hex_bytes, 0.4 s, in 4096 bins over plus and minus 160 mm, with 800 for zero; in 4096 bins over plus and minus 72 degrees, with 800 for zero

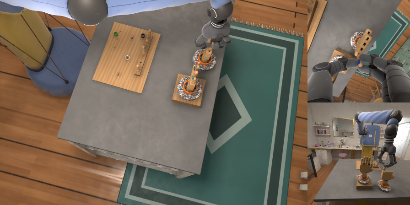R 268 1098 599, 7 100 0, 97 -7 21, 1, tips 0 -14 158, 15 10 160, -15 10 160. Base. Camera 2147, 1 96 29, 100 -1 0

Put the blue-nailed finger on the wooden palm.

7FE7EF83C800800800FFF800800800800800800800800800800800800
